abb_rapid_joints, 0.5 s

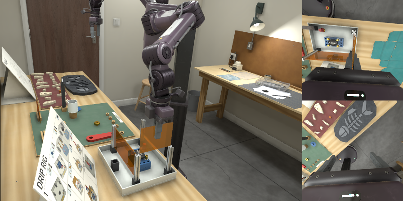R joints 134 31 -128 97 -73 35 149, 504 -183 393, 0 0 -100, 0 -100 0, 110. L joints 68 130 -105 73 -63 22 72, -25 729 214, -1 0 -100, -58 81 0, 2. Torso joints 893. Base. Camera -58 1468 655, 8 -92 -39, -99 -12 8
T_ROB_R: MoveAbsJ [134.2,30.5,-128.2,97.2,-72.9,35.1,149.2], vmax, fine, tool0;
T_ROB_R: g_MoveTo 110.0;
T_ROB_L: MoveAbsJ [68.0,130.4,-104.7,73.3,-63.3,21.9,72.1], vmax, fine, tool0;
T_ROB_L: g_MoveTo 2.1;
Set_torso [893.3];
Set_base [0.0,0.0,0.0];

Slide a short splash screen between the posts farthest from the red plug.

T_ROB_L: MoveAbsJ [68.9,129.8,-106.1,72.5,-62.5,22.3,71.9], vmax, fine, tool0;
T_ROB_L: g_MoveTo 0.0;
Set_base [0.0,-0.1,0.0];
